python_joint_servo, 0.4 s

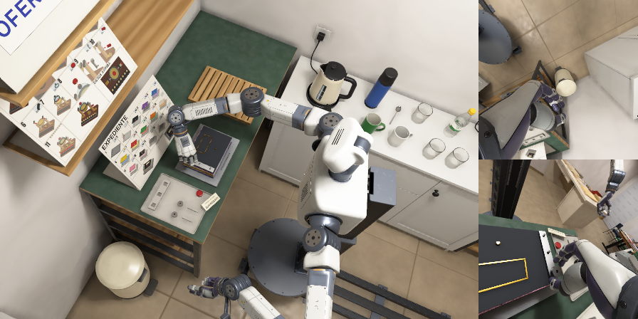R joints 74 23 -82 45 116 -91 -108, 604 -153 93, -1 5 -100, -59 81 4, 32, tips 15 24 124, 23 70 125, 6 70 125, -10 41 66, -22 39 60. L joints 45 95 -70 131 46 -43 -124, 462 403 160, 95 -3 -31, 31 1 95, 10, tips 15 -34 124, 24 -59 125, 7 -60 125, -10 -40 66, -21 -39 59. Torso joints 778. Camera 398 645 1703, -1 -46 -89, -98 -17 10
right.servo_j([1.285, 0.394, -1.429, 0.778, 2.032, -1.580, -1.876])
right.gripper.move(0.032)
right.move_thumb(0.015, 0.024, 0.124)
right.move_index(0.023, 0.070, 0.125)
right.move_middle(0.006, 0.070, 0.125)
right.move_ring(-0.010, 0.041, 0.066)
right.move_little(-0.022, 0.039, 0.060)
left.servo_j([0.778, 1.659, -1.224, 2.280, 0.799, -0.750, -2.171])
left.gripper.move(0.010)
left.move_thumb(0.015, -0.034, 0.124)
left.move_index(0.024, -0.059, 0.125)
left.move_middle(0.007, -0.060, 0.125)
left.move_ring(-0.010, -0.040, 0.066)
left.move_little(-0.021, -0.039, 0.059)
torso.move(0.778)

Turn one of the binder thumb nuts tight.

right.servo_j([1.287, 0.393, -1.431, 0.776, 2.029, -1.578, -1.874])
right.gripper.move(0.024)
right.move_thumb(0.015, 0.028, 0.124)
right.move_index(0.023, 0.066, 0.125)
right.move_middle(0.007, 0.066, 0.125)
right.move_ring(-0.010, 0.040, 0.066)
right.move_little(-0.021, 0.039, 0.059)
left.servo_j([0.778, 1.659, -1.223, 2.281, 0.799, -0.751, -2.171])
left.move_middle(0.006, -0.060, 0.125)
left.move_ring(-0.010, -0.040, 0.065)
